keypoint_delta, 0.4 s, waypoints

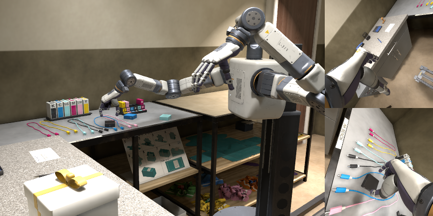R -285 388 1576, -3 98 20, -99 0 -16, 44, tips 15 7 124, 15 87 125, 7 44 74, -10 40 66, -21 39 60. L 157 143 927, 0 100 0, 98 0 19, 96, tips 15 12 123, 21 -106 124, 4 -106 125, -13 -107 122, -28 -104 102. Base. Camera 458, 0 22 98, 100 0 0

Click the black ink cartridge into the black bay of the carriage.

R502526494495501498504501500t500500500i500500500m500500500r500500500l500500500 L500500500 B500500500
